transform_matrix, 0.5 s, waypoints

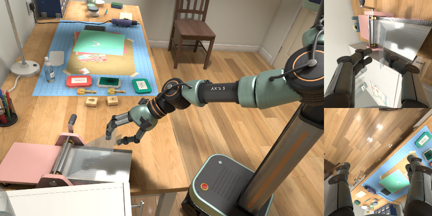R 657 -236 1163, 0 0 -100, 0 100 0, 126, tips 0 -75 146, 12 74 147, -12 74 147. L 387 641 956, 49 51 -70, -57 -41 -71, 26, tips 0 22 146, 12 -21 147, -12 -21 147. Camera 52 1000 1508, 36 -67 -65, -81 -57 13
right matrix: -1.000 0.000 -0.002 0.657 0.000 1.000 -0.002 -0.236 0.002 -0.002 -1.000 1.163; gripper: 0.126; thumb: 0.000 -0.075 0.146; index: 0.012 0.074 0.147; middle: -0.012 0.074 0.147
left matrix: 0.655 -0.573 0.493 0.387 -0.750 -0.415 0.515 0.641 -0.090 -0.707 -0.701 0.956; gripper: 0.026; thumb: 0.000 0.022 0.146; index: 0.012 -0.021 0.147; middle: -0.012 -0.021 0.147

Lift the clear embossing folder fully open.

right matrix: -1.000 0.000 -0.001 0.657 0.000 1.000 -0.001 -0.237 0.001 -0.001 -1.000 1.162
left matrix: 0.583 -0.664 0.468 0.471 -0.811 -0.444 0.381 0.700 -0.045 -0.602 -0.797 1.012
